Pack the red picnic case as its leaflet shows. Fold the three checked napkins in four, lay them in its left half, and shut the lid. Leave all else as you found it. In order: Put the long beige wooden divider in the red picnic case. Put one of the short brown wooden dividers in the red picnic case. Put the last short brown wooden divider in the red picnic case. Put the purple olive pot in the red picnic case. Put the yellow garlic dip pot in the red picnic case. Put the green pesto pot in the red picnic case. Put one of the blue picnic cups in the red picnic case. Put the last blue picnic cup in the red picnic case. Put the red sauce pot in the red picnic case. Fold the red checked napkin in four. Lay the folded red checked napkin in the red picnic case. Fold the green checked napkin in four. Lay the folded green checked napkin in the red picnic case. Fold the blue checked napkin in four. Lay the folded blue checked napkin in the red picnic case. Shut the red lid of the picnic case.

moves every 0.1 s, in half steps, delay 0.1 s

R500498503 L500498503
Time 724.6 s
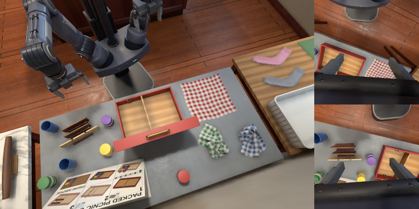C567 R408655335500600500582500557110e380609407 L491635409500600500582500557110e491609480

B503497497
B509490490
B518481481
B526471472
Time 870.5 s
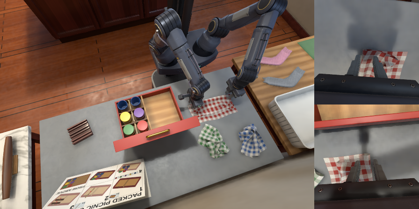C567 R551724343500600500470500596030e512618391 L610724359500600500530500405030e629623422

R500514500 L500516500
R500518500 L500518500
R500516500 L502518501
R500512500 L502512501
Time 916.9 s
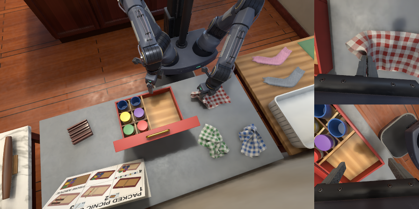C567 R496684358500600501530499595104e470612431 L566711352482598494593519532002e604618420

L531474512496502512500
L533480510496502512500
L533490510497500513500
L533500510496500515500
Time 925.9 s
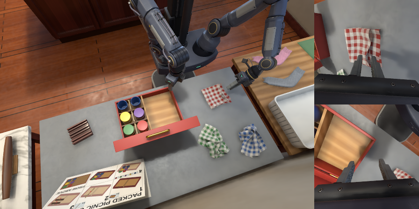C567 R527689358500600500562500579044e486608421 L609712367446583484582556514034e639619440

R598510498498532499500 L526464518490526484540
R595512499500532500500 L525464520488530483540
R591514498500530500500 L524468519488530483540
R585518498500528497500 L525466517489528481500
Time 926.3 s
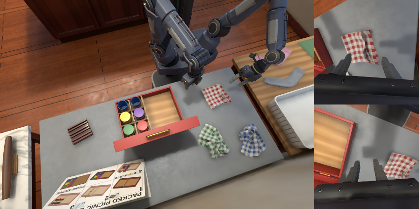C567 R548691357499600500579501562032e503608416 L615705370454588487589546491087e637616446

R578524501500526497500 L526466518489528481500
R568530500498522499500 L524466519490530484500
R558534500498518499500 L522470517491530485500
R554538499498516499500 L522470515491532485500
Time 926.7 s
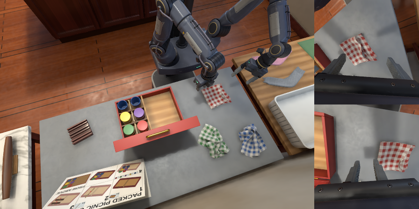C567 R564698357500600500588500547032e516610412 L621698374462592490589533469100e635614452

R550538498500516500500 L519474512490532487500
R546538500500514500500 L517476511491534488500
R540532501500512497500 L516478512493532489500
R530524501500510497500 L516478512493532489500
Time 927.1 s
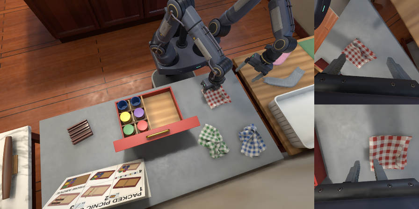C567 R574706357500600500593500538032e527613409 L625693376468595492581523446100e634613455

R520516500 L514476511491534488500
R510508500500504500500 L515476510493534487500
L514476511493534487500
R499500502 L514478511493532489500
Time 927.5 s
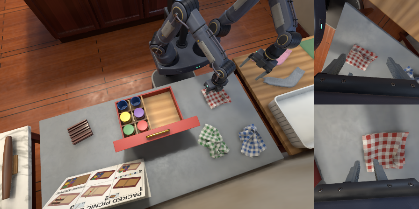C567 R577709357500600500594500534032e530614408 L629688378475597494566512426100e634613458

L513480510493526492500
L509486507495520493500
L506490505497514495500
L503494502498508496500
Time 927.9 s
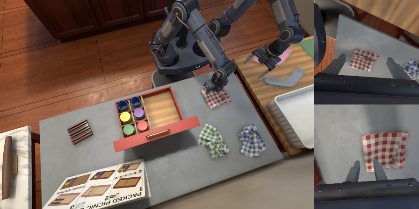C567 R577709357500600500594500534032e530614408 L631685380479598494554506416100e633612460

hold
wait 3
R497498500 L496498502
R494498501 L493498502
hold
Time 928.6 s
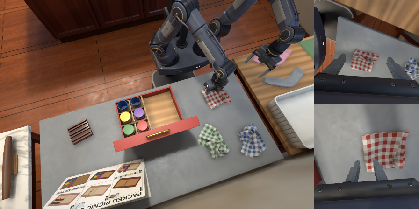C567 R577709357500600500594500534032e530614408 L631685380480598494553505415100e633612460

hold
hold
R500504500e509502502
R500512500500500497500
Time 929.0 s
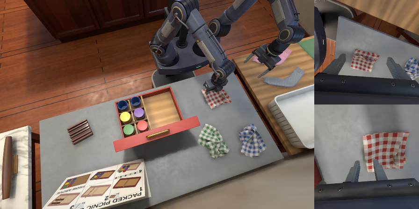C567 R577709357500600500594500534032e530614409 L631685380480598494553505415100e633612460

R502522501
R501530498501500496500 L499500502
R502540497501498496500
R502544497501498496500
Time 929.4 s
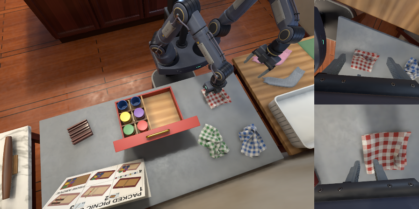C567 R577714356502600500594498535032e532616406 L631685380480598494553505415100e633612460

R501542498501500496500
R500536500
R498530499500500497500
R500526500
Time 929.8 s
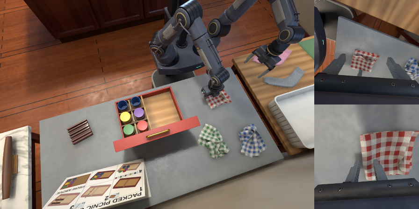C567 R578723355504600501594495535032e534618403 L631685380480598494553505415100e633612460

R499520502
R499516502
R499510502
R499506502
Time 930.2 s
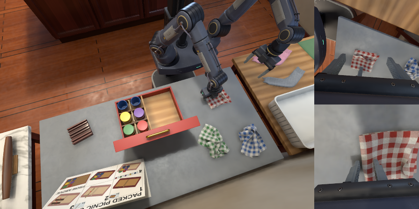C567 R578728355505600501594495535032e536619401 L631685380480598494553505415100e633612460

hold
hold
hold
R499500502
R499502502
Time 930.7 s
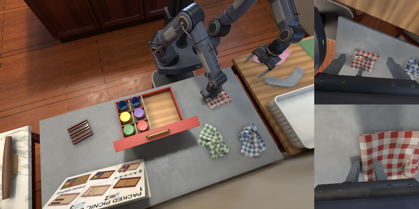C567 R578728355505600501594495535032e536620401 L631685380480598494553505415100e633612460

R499504502
R497504500
R497504500
R499504502
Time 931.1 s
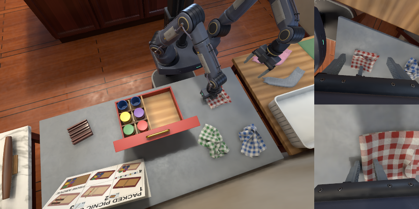C567 R578729355505600501594495535032e536620401 L631685380480598494553505415100e633612460

R500504503500500500495
R502504504
R505504504500500500489
R506502505
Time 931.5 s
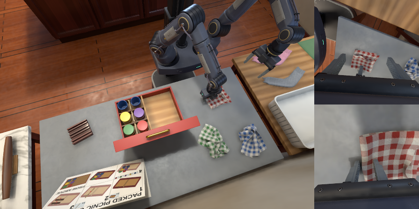C567 R578730355505600501594495535033e537620401 L631685380480598494553505415100e633612460

R508502506501500498484
R505502504
R503502502500500500493
R505502504
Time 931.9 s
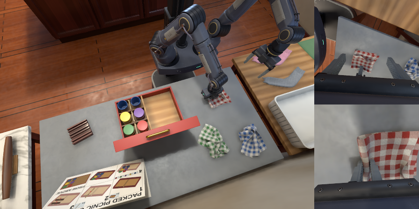C567 R580730356505600501594494535012e537620401 L631685380480598494553505415100e633612460

R503502505500500500495
R505502504
R503504502500500500495
R502502504500500500495
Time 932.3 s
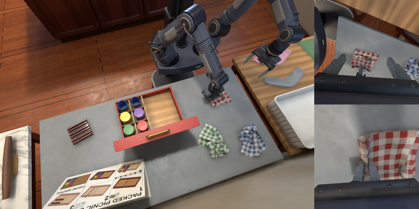C567 R581730356505600502594494535010e538621401 L631685380480598494553505415100e633612460

R500502503500500500495
hold
R499504502
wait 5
R499498502499500502500
R499494502
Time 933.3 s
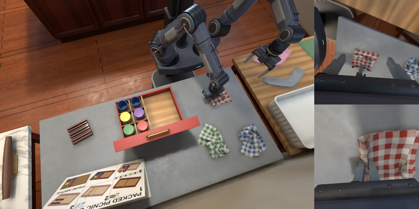C567 R581730357505600502594494535010e538621401 L631685380480598494553505415100e633612460

R502486501499500504500
R502478501498500506500
R503472502498500506500
R506466505499500504500
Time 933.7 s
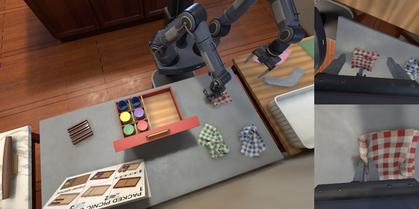C567 R582726357502600500594498535010e539620404 L631685380480598494553505415100e633612460

R508462503499500504500
R509456505
R512454504
R513452506
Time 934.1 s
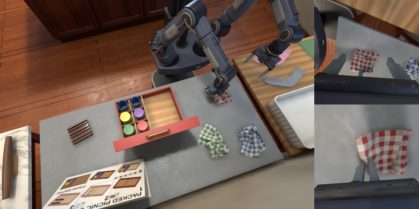C567 R584718357499600500594501535010e538618407 L631685380480598494553505415100e633612460

R515452507
R515452507
R513452506
R512450507500502500500
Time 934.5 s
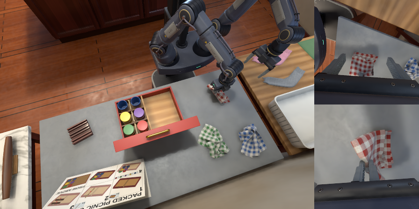C567 R588708358500600500594500535010e537617409 L631685380480598494553505415100e633612460

R509448505500504500500
R505448504500508500500
R500446503500512500500
R499446502500514500500
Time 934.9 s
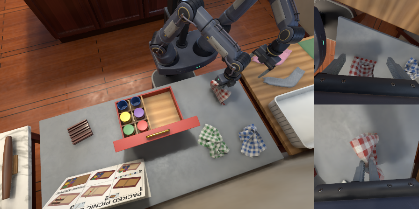C567 R590697359500600500595500530010e535615411 L631685380480598494553505415100e633612460

R497444500500516500500
R496446499500516500500
R494452501500514500500
R496458502500512500500
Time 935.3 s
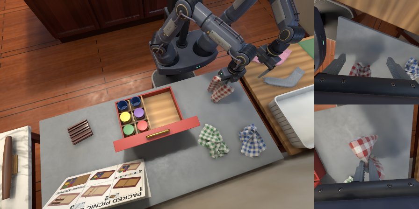C567 R590685359499600500598501519010e533614413 L631685380480598494553505415100e633612460

R496468502500510500500
R497480500500506500500
R497490500
hold
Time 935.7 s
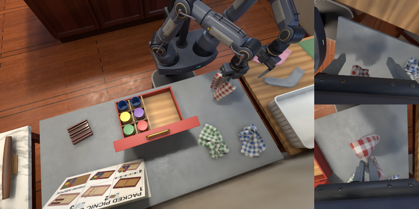C567 R589679359499600500599501513010e533614413 L631685380480598494553505415100e633612460

hold
hold
hold
hold
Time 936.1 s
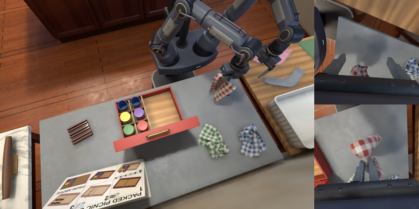C567 R589679359499600500599501513010e533614413 L631685380480598494553505415100e633612460

hold
hold
hold
hold
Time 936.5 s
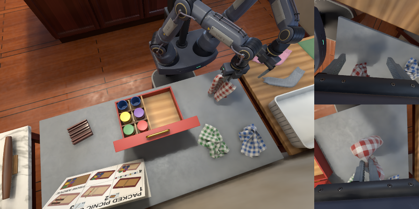C567 R589679359499600500599501513010e533614413 L631685380480598494553505415100e633612460

hold
hold
hold
hold
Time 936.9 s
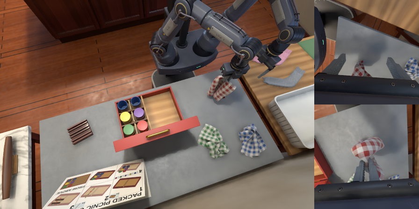C567 R589679359499600500599501513010e533614413 L631685380480598494553505415100e633612460

hold
hold
hold
hold
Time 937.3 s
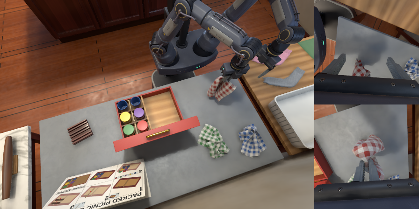C567 R589679359499600500599501513010e533614413 L631685380480598494553505415100e633612460

hold
hold
hold
hold
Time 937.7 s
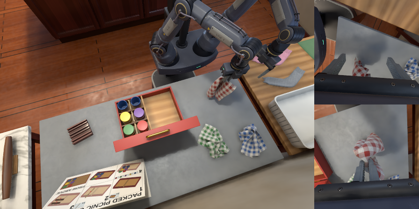C567 R589679359499600500599501513010e533614413 L631685380480598494553505415100e633612460

hold
hold
hold
hold
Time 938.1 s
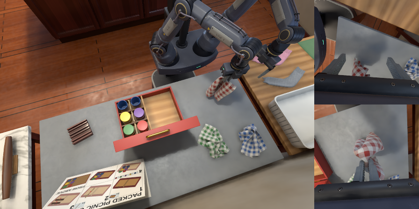C567 R589679359499600500599501513010e533614413 L631685380480598494553505415100e633612460

hold
hold
hold
hold
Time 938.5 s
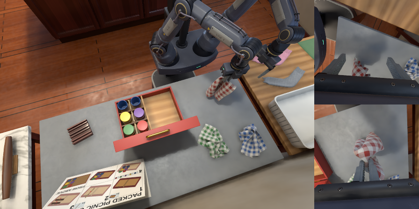C567 R589679359499600500599501513010e533614413 L631685380480598494553505415100e633612460

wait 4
R500504503500498497500
R502510504500496497500
R503518505501490496500
R507524508501486493500e499498502
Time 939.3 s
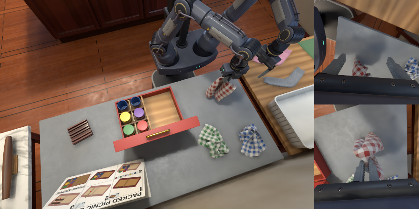C567 R590682359501600500599499517010e532614413 L631685380480598494553505415100e633612460

R508530509501484488500
R505534509501484488500
R498536506503486487500
R492534504503488487500
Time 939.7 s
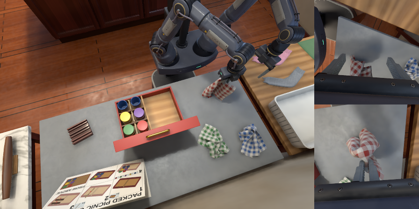C567 R591689361509600502596490528010e530613412 L631685380480598494553505415100e633612460

R484530500503492487500
R478528498503496487500
R472526496503498487500
R472528496503498487500
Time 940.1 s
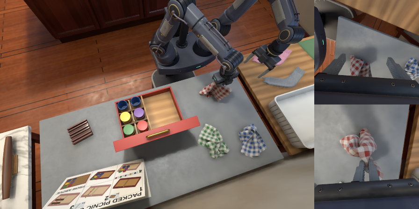C567 R587696360519598505593481531010e524612410 L631685380480598494553505415100e633612460

R471528495503498490500
R469528494502498491500
R469526494502500491500
R469526494502500491500
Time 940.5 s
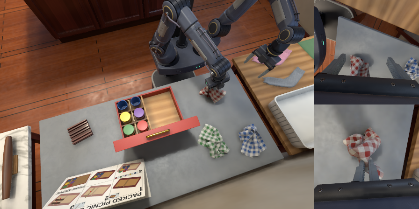C567 R582702359526596507591473532010e519611407 L631685380480598494553505415100e633612460

R468526492503500492500
R467528494503500492500
R467528494502500491500
R468526492501500493500
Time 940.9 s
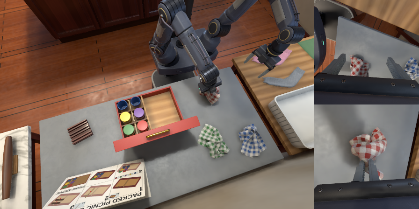C567 R575708357532594509589467531010e514612404 L631685380480598494553505415100e633612460

R468526492501500496500
R468526492
R468528492501500498500
R468528492
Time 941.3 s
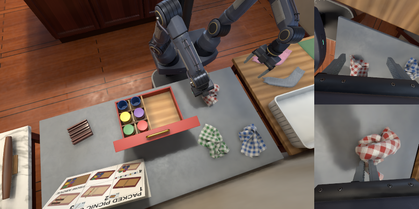C567 R568714355534594510588465531010e511613401 L631685380480598494553505415100e633612460

R468528492500500497500
R469526491500500497500
R466526491
R466524491499500502500
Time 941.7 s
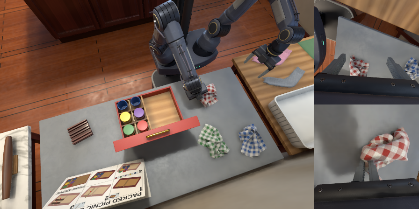C567 R561720353535593511588463531010e509614397 L631685380480598494553505415100e633612460

R466520491499500504500
R466518491498500506500 L499498502
R466514491498500509500
R465510493497500510500e509500502
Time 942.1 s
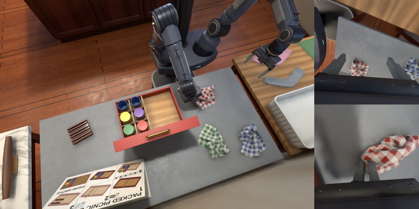C567 R554725351531594509589467531009e509615395 L631685380480598494553505415100e633612460

R463506492496500512500e509498505
R466504491496500512500e508498503
R469502491497500510500e505500504
R472500493498500509500e505500504
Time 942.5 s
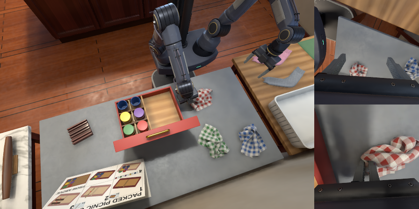C567 R547726348524597507592475532010e510615396 L631685380480598494553505415100e633612460

R478498495498500506500
R487498497498500506500
hold
hold
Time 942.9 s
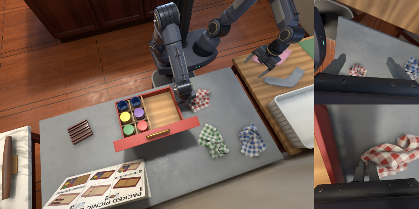C567 R544726347520598506592480532010e511615397 L631685380480598494553505415100e633612460

hold
R499498502500500497519
hold
R499500502500500500500
hold
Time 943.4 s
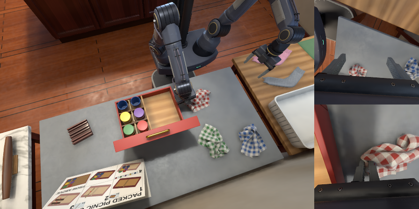C567 R544726347521598506592479532016e510615397 L631685380480598494553505415100e633612460

hold
R499498502
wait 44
R499498502
R499494502
R499488502
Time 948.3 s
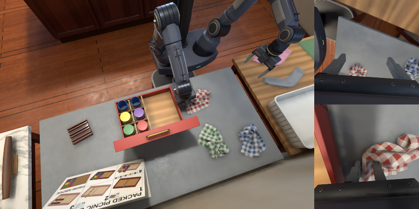C567 R544726347520598506592479532029e510615397 L631685380480598494553505415100e633612460

R499480502
R499472502
R503464502
R509460502499500502540
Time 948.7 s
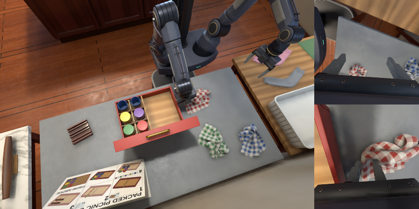C567 R544721348520598506592479532029e508613400 L631685380480598494553505415100e633612460

R518456499498500506540
R528454499498502509540
R541452499497502510540
R550452501497502513540
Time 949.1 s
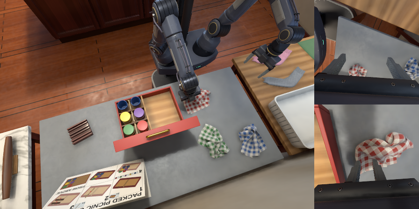C567 R549712347516599504593484531032e511611404 L631685380480598494553505415100e633612460

R554450502496502515540
R553452501496502515536
R548456500496502512500
R541462499498502509500
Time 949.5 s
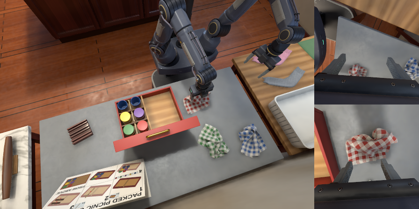C567 R561701347505600501595495531069e519612407 L631685380480598494553505415100e633612460

R526474500499502507500
R517484501499500504500
hold
hold
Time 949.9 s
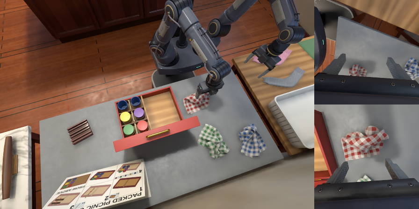C567 R566696347501600500595499530090e523612408 L631685380480598494553505415100e633612460

hold
R499498502
R499500502
R498506499
R498516496500500500460
